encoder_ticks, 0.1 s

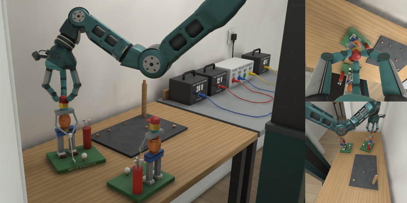R joints -24 39 83 32 -95 135, 533 269 220, 0 0 -100, -18 -98 0, 28, tips 0 -22 152, 20 11 152, -19 11 152. Torso joints 753. Camera -384 936 606, 60 -72 -34, -77 -64 2
1771,2490,2987,2414,969,3587,28,0,-22,152,20,11,152,-19,11,152,753

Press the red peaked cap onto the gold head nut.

1771,2491,2988,2414,967,3588,31,0,-23,152,20,12,152,-21,12,152,753
